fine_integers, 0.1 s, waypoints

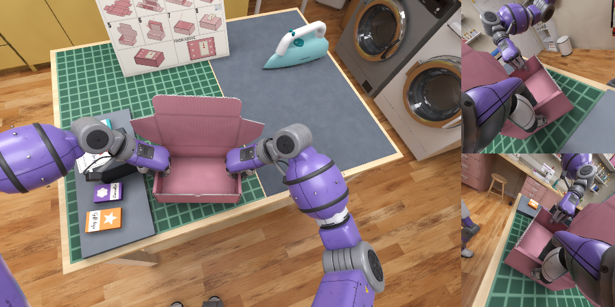R 457 -212 65, -1 0 -100, 16 99 0, 0, tips 15 36 124, 16 54 125, 7 45 63, -10 43 56. L 485 6 66, 0 0 -100, 9 100 0, 0, tips 19 -34 124, 17 -52 123, 7 -45 63, -10 -43 56. Base. Camera 222 -121 719, 43 -11 -90, -13 -99 6
45745,-21240,6519,-2456,-31266,18,0,1523,3606,12433,1644,5416,12527,662,4501,6273,-1010,4317,5577,48546,569,6575,-1388,-31337,-30,0,1856,-3355,12382,1687,-5192,12311,676,-4501,6302,-983,-4293,5624,0,0,0

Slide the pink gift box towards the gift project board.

46710,-23837,6268,-2077,-31316,-1,0,1972,6422,11173,2109,2843,11176,659,4499,6258,-1007,4228,5571,50272,-2073,6264,-999,-31339,-68,0,1758,-5756,11481,2099,-3001,11120,670,-4437,6428,-981,-4296,5617,-21,24,-6
